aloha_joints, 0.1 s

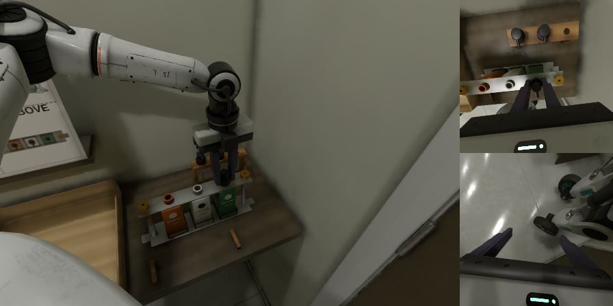R joints -48 5 27 59 -111 47 -16, -136 -317 484, 2 35 -94, 89 42 18, 128. L joints 113 48 -123 99 -77 72 102, 475 271 949, 0 0 -100, 84 -54 0, 30. Torso joints 391. Base. Head 32 40. Camera 142 45 1370, 65 41 -64, 53 -85 0
[1.978, 0.835, -2.155, 1.730, -1.335, 1.264, 1.775, 0.24, -0.837, 0.093, 0.479, 1.027, -1.942, 0.829, -0.285, 1.00, 0.391, 0.000, 0.000, 0.000, 0.560, 0.699]

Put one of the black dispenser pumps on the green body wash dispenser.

[1.962, 0.841, -2.135, 1.730, -1.347, 1.274, 1.577, 0.16, -0.838, 0.092, 0.479, 1.028, -1.942, 0.829, -0.284, 1.00, 0.391, 0.000, 0.000, 0.000, 0.559, 0.699]
